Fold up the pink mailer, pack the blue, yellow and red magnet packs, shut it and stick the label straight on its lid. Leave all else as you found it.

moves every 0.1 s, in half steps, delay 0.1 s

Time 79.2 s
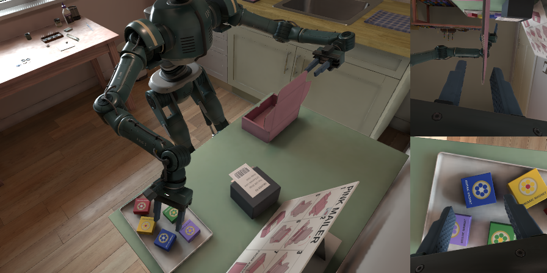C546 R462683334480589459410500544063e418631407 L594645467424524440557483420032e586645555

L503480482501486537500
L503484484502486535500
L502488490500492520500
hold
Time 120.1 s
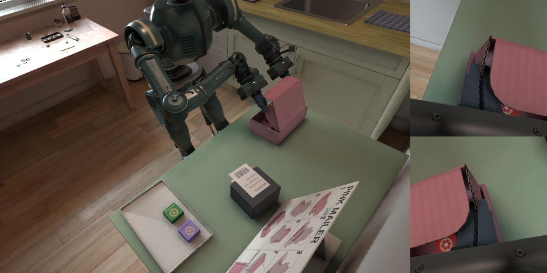C546 R550666437551563442422505438002e467641417 L584666469557563447435496424002e574666561

R496526511471498479500 L498524512476504473500
R498526510469494480500 L498524512478506474500
R497524506468490484500 L500524510481510472500
R497524504466488488500 L500524510483514470500e491494563
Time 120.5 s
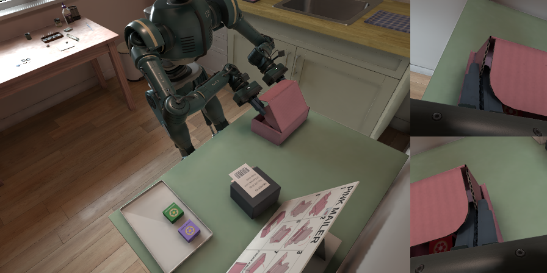C546 R549671439562541433425506435002e467645419 L584671471566541437432496427002e569670573

R498524502467486490500 L502524511487514469500
R500522500469486492500e500502502 L504522509491514470518
R500514500478492496500 L501516504495510481500
hold
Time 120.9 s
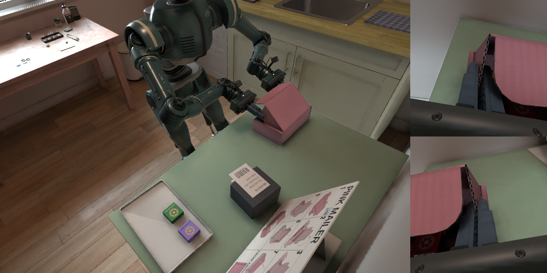C546 R548675440570522432431498428002e465647419 L585675473566521428426504433005e567669585

hold
hold
L504502503
L501502508
L477496535
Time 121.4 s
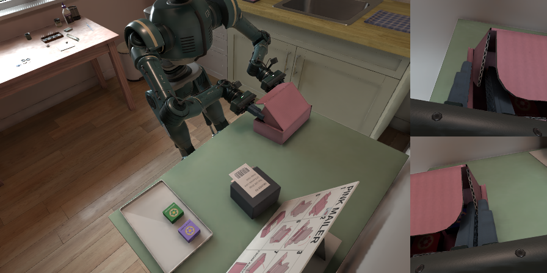C546 R548676440571519433432497427002e465647419 L585677474565519427425506434020e567668587

L457486559
L474488564
L510492555502500502500
L541490544512504510500
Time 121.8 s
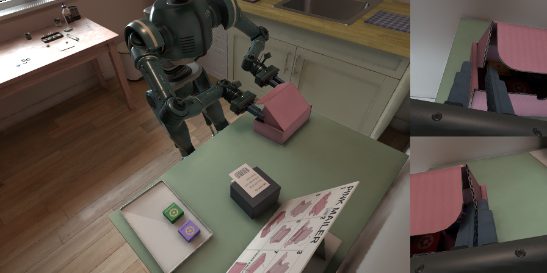C546 R548676440571519433432497427002e465647419 L579675482565519427425506434020e565665596

L554480536523508516500
L546462516528514513500
L531450496529522507500
L519446483528528503500
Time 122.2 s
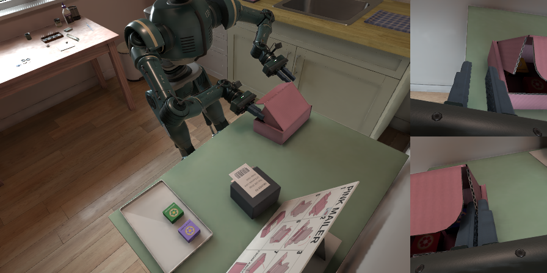C546 R548676440571519433432497427002e465647419 L588670491559535427420508440020e573645604

L514448478526530503540
L503456472524530502540
L492466468524530502540
L479480462524530502539
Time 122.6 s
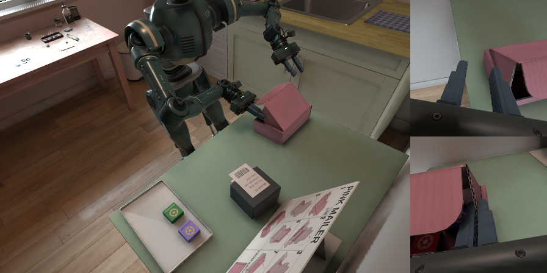C546 R548676440571519433432497427002e465647419 L591658486542550424409516461034e579634602

L469488456526532501500
L462498454526532501500
L456502451524530502500
L456502451524530502500e522508413
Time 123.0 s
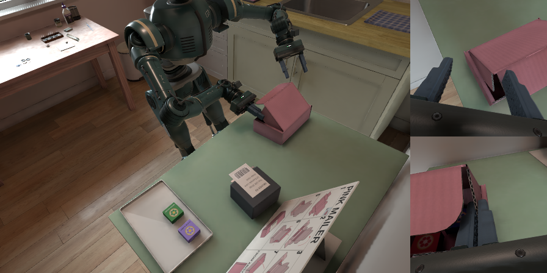C546 R548676440571519433432497427002e465647419 L585655477524565428403520486070e584637589

L456502451524530500500e520500412
L458502452524530500500
L458502452524530500500
L456502451526530501500
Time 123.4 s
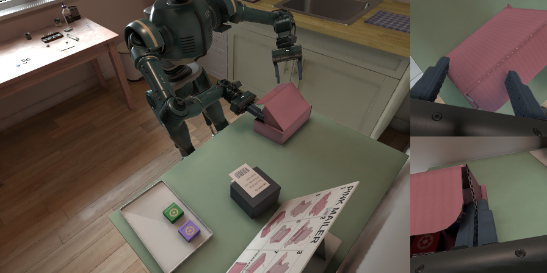C546 R548676440571519433432497427002e465647419 L576655468509576435402520509073e588638570

L456502453524530500500
L456504453524530502500
L455506455524530502500
L455508455524530500500
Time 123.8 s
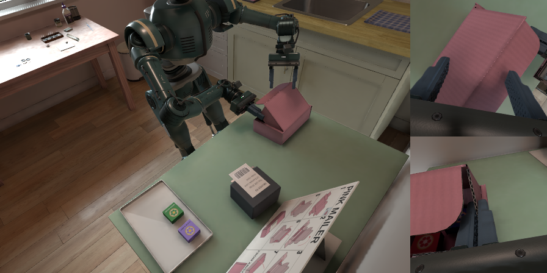C546 R548676440571519432432497427002e465647419 L566656456494588453408514538073e588636549

L458510460524528500500
L470518472524528500500
L484526485524530500500
L495532493524530502500
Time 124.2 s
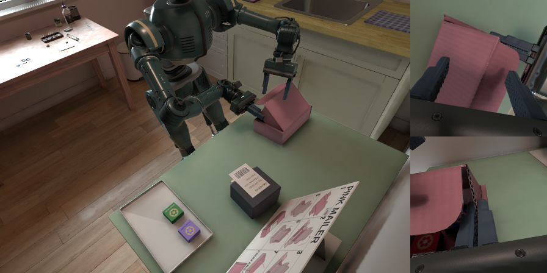C546 R548676440571519433432497427002e465647419 L557658448484595473419504559073e583632531

L498532498522528502500
L500520500514518501500
hold
hold
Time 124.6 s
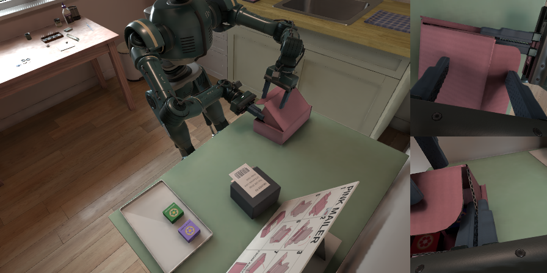C546 R548676440571519433432497427002e465647419 L556664447479597491432492573073e579631523

hold
hold
R500502498495502503518
hold
hold
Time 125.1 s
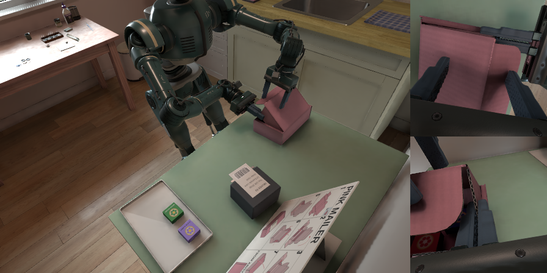C546 R548676440571519432432497427003e465647419 L556664447480598491432493573073e579631523

R500498500498500502500
hold
hold
R500502498
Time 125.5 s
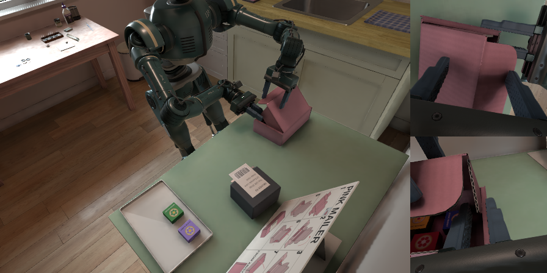C546 R548676440570519432431494428020e466647419 L556664447480597491432493573073e579631523

R498504498
R479500513
R452490542e497510504
R439486544e494508501
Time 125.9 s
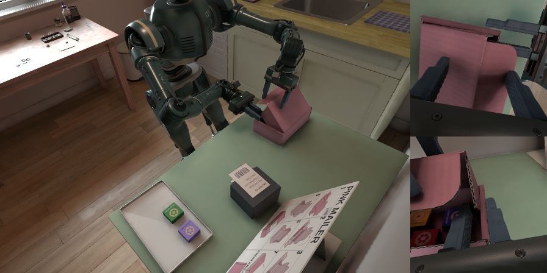C546 R547676440571519432431494428020e465648419 L556664447480597491432493573073e579631523

R445490512e477500490
R450496475507500505500e452484471
R457494447518500515500e429464457
R475494438527496519480e419452455
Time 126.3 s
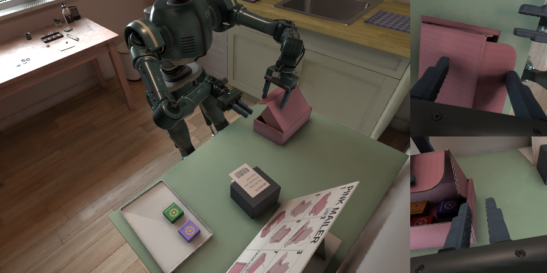C546 R533674442570524433432495427020e460647416 L556664447480597491432493573073e579631523

R498502445534492516500e425452464
R517508450536490513500e438456474
R527508454535490510500e447460480
R527508454535490508500e456462486
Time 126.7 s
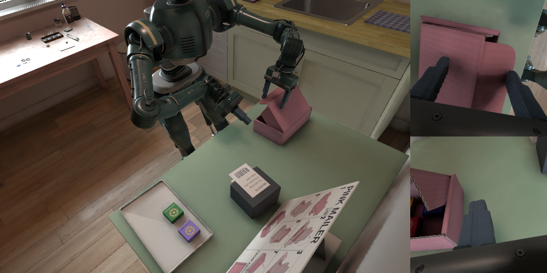C546 R534675430570547446437505423000e444637408 L556664447480597491432493573073e579631523

R529508454535488508500
R529510454537488509500
R530510457537488509500
R531512461537488509500
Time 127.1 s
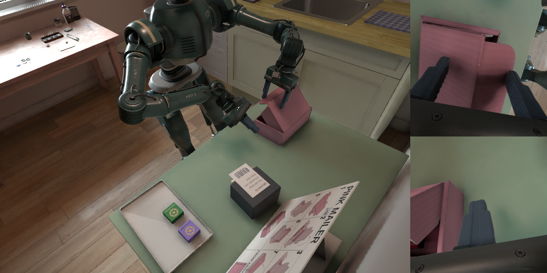C546 R540676420570564467442522422000e436630406 L556664447480597491432493573073e579631523

R533516465535488508500
R536520470535488508500
R539522475537490509500
R543524477537490509500
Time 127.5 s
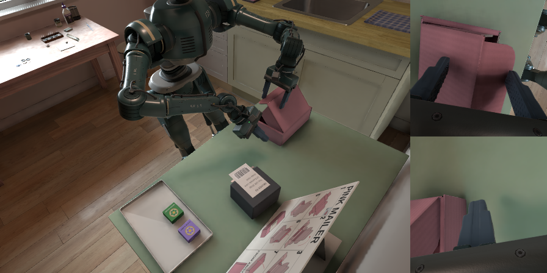C546 R547679413568573488447537424000e437625405 L556664447480598491432493573073e579631523

R542526479535488510500
R542524483535488508500
R540522491537488509500
R538520503537488509500
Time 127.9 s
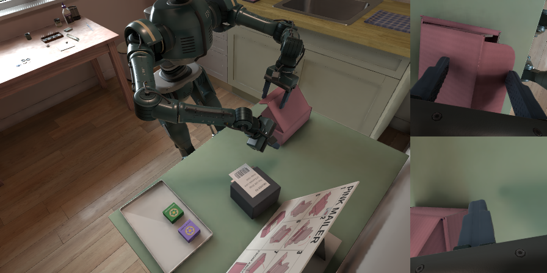C546 R556684408562577513449553432000e448628407 L556664447480598491432493573073e579631523

R540518517535488508500
R541516532535490508500
R545514543533490508500
R551510556525492507500
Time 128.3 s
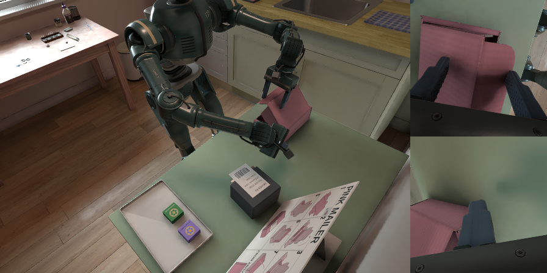C546 R566689413554573543451568446000e464636414 L556664447480598491432493573073e579631523

R555508567514496502500
R542504558506500501500e536498527
R516502544
R499500526 L503510496498498500503
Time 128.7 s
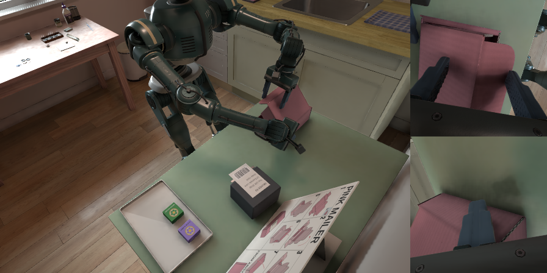C546 R576690426551569552451572451000e479638424 L556664447480597491432493573073e579631523

R494502511 L504524491498496498500
L506530489495494493500
L503530492486494487500
R500500500 L505530497482494485500
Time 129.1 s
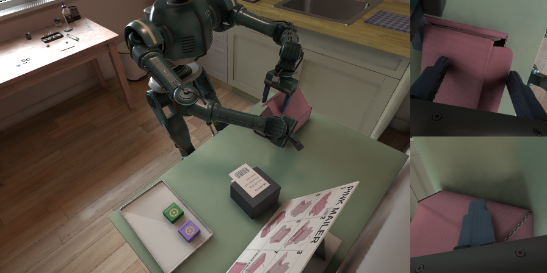C546 R575690429551569551451572451000e476638422 L557669445484598487430497571076e579633524

L505528497488496488497
L507526495492498490493
L505522497490498490500
L500520502491498492497
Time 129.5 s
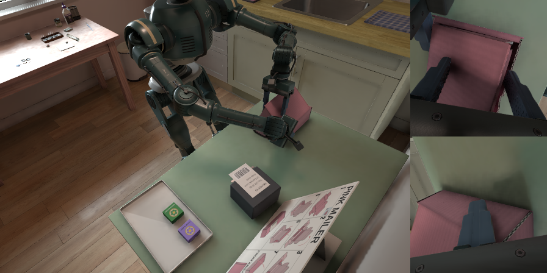C546 R575690429551569551451572451000e476638422 L558673444493597478428510569070e580636527

L497520506495498495500
L495522507
L495524507
L495522505507500505500
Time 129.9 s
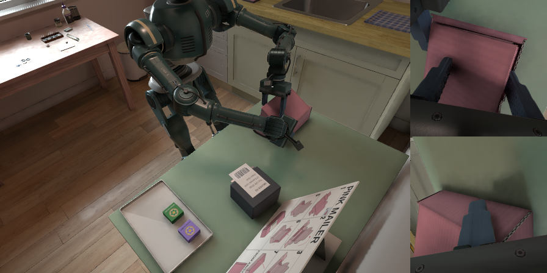C546 R575690429551569551451572451000e476638422 L558676445498596472428518567067e581638530

L495520505510502510500
L495518505516504511505
L497516504519504509500
L495514507519502507518
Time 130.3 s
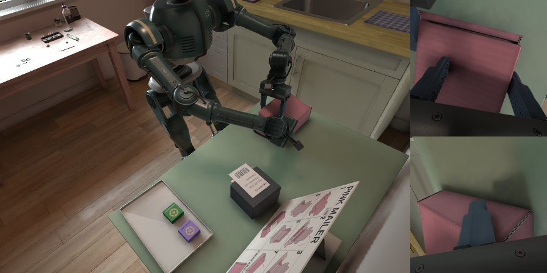C546 R575690429551569551451572451000e476638422 L557679446494597478428511569072e580639529

L490512512517502505500
L490512512514502502500
L493514507
L493516505
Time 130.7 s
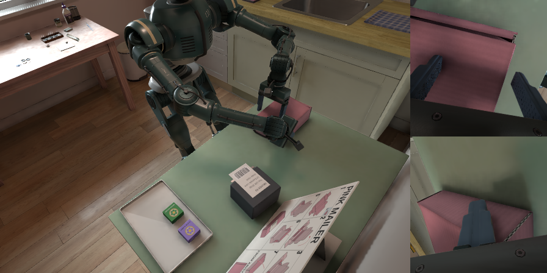C546 R575690429551569551451572451000e476638422 L555681448491599489429501570091e579638526

L495518505
L495516503
hold
hold
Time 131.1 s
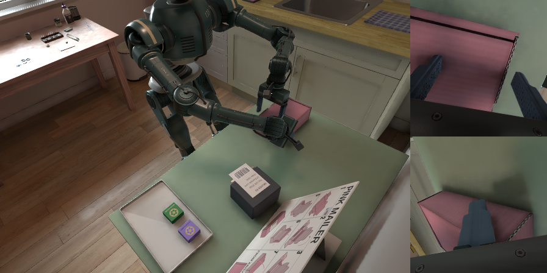C546 R575690429551569551451572451000e476638422 L555683448491599489429501570091e578639526

L497506504
hold
R489496480498498500530 L497496504
R469486446494496499500 L498480502
R459476436484494499500 L502466502501492504500e508480501
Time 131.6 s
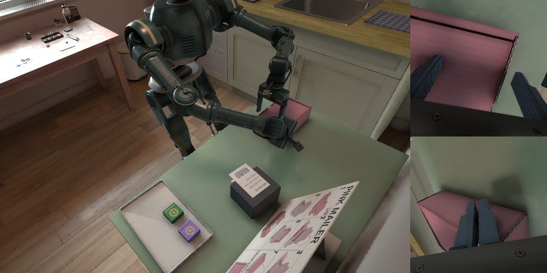C546 R574690427551569551451572450004e476638422 L555682448491599489429501571090e578640526

R463470455474490499500 L508464510503478509500
R472468475468488498500 L518470515502470513460
R477468482466486498500 L522476514501468514460
R477468484466486498500 L524482514501466514460
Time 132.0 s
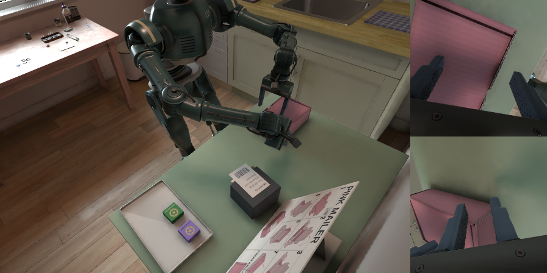C546 R566683416548578539457561433030e468632415 L557675451486598489419495558082e581637528

R477468484466486498500e469456480 L530486514502466513460
R475468483466486498500e473454481 L534490514500466512460
R475470483465486500500 L534492514500466512460
R474474485465486500500 L534494514502466513460
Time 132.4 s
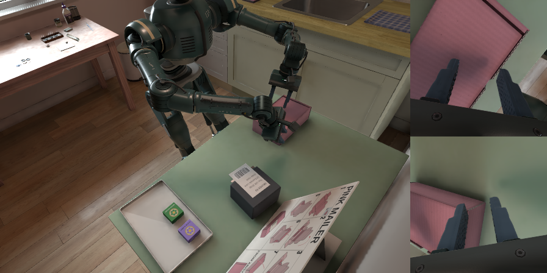C546 R561677413547585525465544417030e462623411 L563672453480597485409487538050e583637534

R472474485466486498500 L534492514502466513460
R468478484468488498500 L534494514502466513500
R466480484468488498500 L534494514500468512500
R466484486466486498500 L534492512500468512500
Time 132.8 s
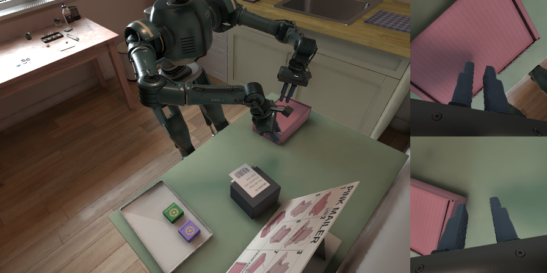C546 R554671410547588505475518405030e455616408 L571670457475595480403476511010e585638540

R464488485466486498500 L534492514502466513500
R464488485466486498500 L534494514502466513500
R462490485465486500500 L534494514502466513500
R460492487465486500500 L536492515500466512500e507494530
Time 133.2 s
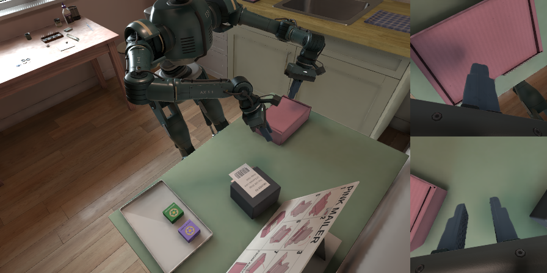C546 R546668406549586487485493401030e446611406 L578669460472592473407467486000e587639546

R460492487466486498500 L534492512500468512500
R460494487466486498500 L534494512502468513500
R460494485468488498500 L534494514502466513500
R462492485468488498500 L534494514500466512500
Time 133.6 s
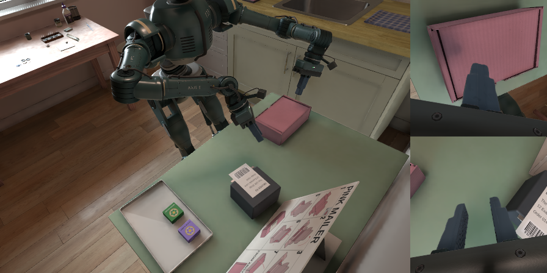C546 R539667404552581472494471405030e437609405 L585667462470590467415460466000e588638552

R460492487466486498500 L536492515500466512500
R462492487466486498500 L534492514502468513500
R462494487466486498500 L534494514502468513500
R460498487465486500500e459504505 L526496511501474508500
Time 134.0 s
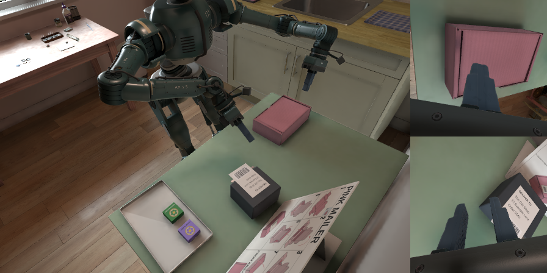C546 R529664400558569456503445417030e428610405 L594665466471587460433452444000e588639557

R462502487465488500500
R464506487466488498500
R464514487466486498500 L498498498500500500500
R464518487466486498500
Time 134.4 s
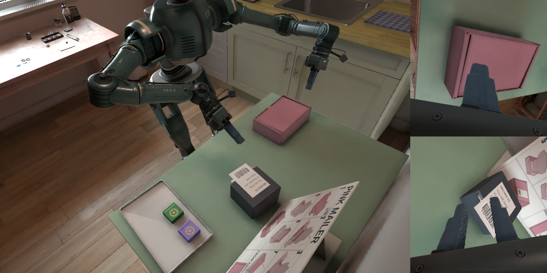C546 R521665397563555446510425435030e418612406 L596665467472586457439450438000e588639559

R466520488466486498500 L500500500
R466522488466486498500
R466522488466486498500
R466522488466486498500
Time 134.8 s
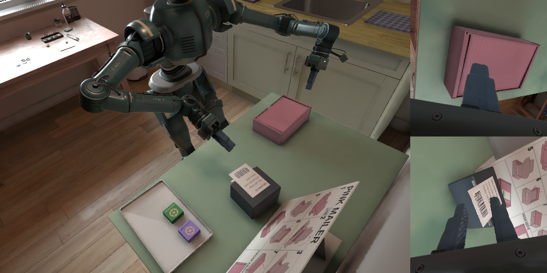C546 R514669395569542441514412454030e409618408 L596665467472586457439450438000e588639559

R466522488466486498500
R473516491472488497500
hold
R498502500
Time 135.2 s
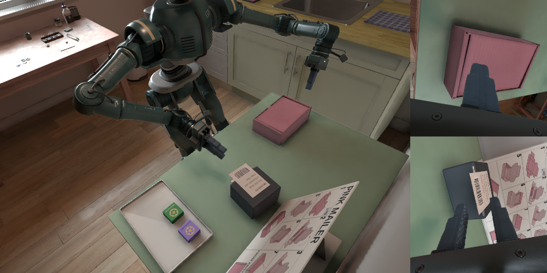C546 R507674392576525440515403479030e401623412 L596665467472586457439450438000e588639559

hold
hold
R515510484
R530520471
R535526464e546506484
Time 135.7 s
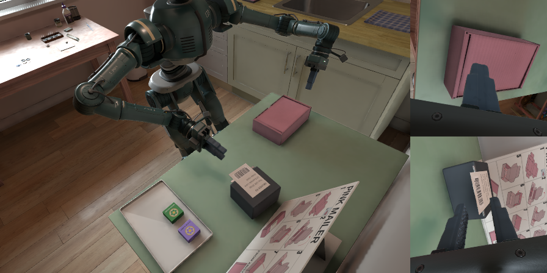C546 R508675391576525440515403479030e402623411 L596665467472586457439450438000e588639559

R533522463e545506486
R531514465e539504489
R526508466
R524502470
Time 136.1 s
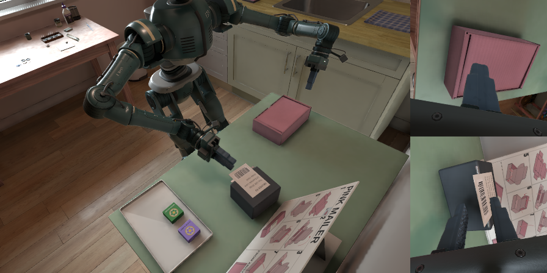C546 R515679383576525440515403479030e411624408 L596665467472586457439450438000e588639559

R519500473
R511500486500500502500
hold
R500500500
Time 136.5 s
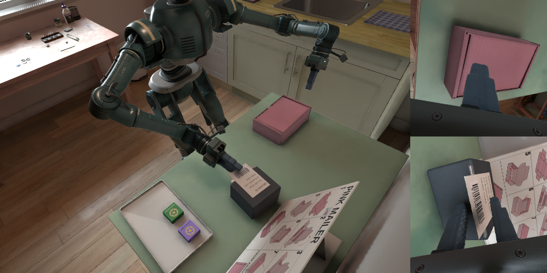C546 R519680378576525440515403479030e415624407 L596665467472586457439450438000e588639559

R500500500500502500470
hold
R500500500
hold
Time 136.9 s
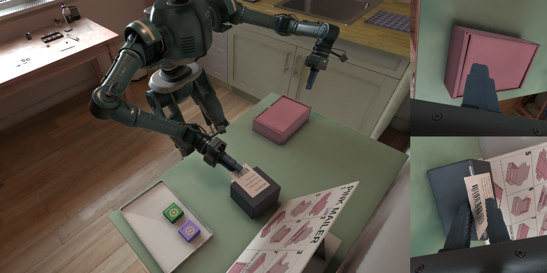C546 R519680378575525439515404479015e415624407 L596665467472586457439450438000e588639559

hold
hold
hold
R498502502
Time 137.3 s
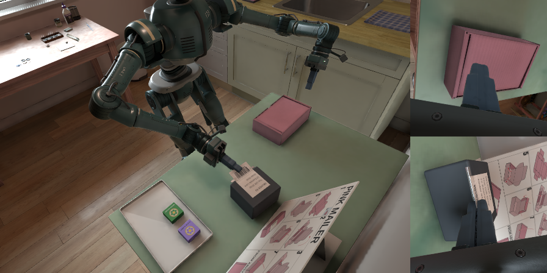C546 R519679378575524439514403479000e415624407 L596665467472586457439450438000e588639559

R498498502
R498496502500498502500
R497486504
R493454507505500505500
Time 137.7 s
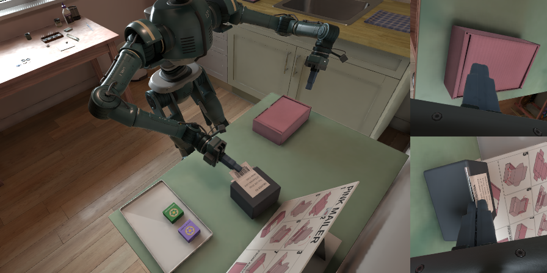C546 R519678378576525439515403479000e415624407 L596665467472586457439450438000e588639559

R493420515512500510500
R508414532514496511500e481440505 Le500498500
R528430550512492510500e506444499
R545458563510488510500e532458494
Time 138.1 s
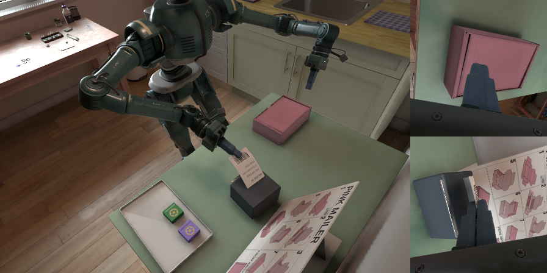C546 R520663383575534443521406472000e410615408 L596665467472586457439450439000e588639559

R558480573509488508500e551470489
R563488577509488508500e567474488 Le502492500
R563490578507488507500e573474491
R559494580507488505500e574480495
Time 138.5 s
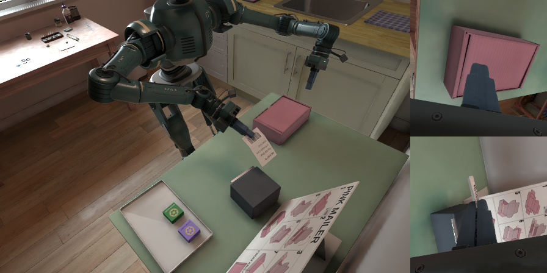C546 R532657399577543453530410468000e420608406 L596665467472586457439450439000e589639559

R558496584506490503500e576488497
R553496587504494503500e585490503
R549500588e586494505
R547502588e591500512
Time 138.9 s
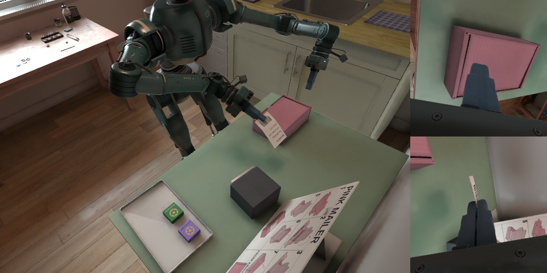C546 R544657418579546459535412467000e437604406 L596665467472586457439450438000e589638559

R544504591500500498500e596504519
R542504593498502498500e599508526
R540504593498504498500e601512535
R540508593498504498500e604516545
